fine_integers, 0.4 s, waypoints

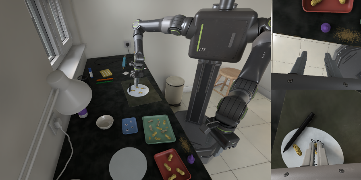R 209 -491 24, 20 -7 -98, -92 32 -21, 5. L 638 53 103, 6 -3 -100, -76 -65 -2, 39. Camera 1056 -58 632, -73 -38 -57, -43 90 -5
20949,-49137,2401,-17451,24506,-2642,524,63828,5347,10287,28409,-13204,1045,3875

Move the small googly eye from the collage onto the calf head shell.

20943,-49163,2163,-17461,24509,-2628,354,63851,5357,10278,28413,-13199,1039,3875
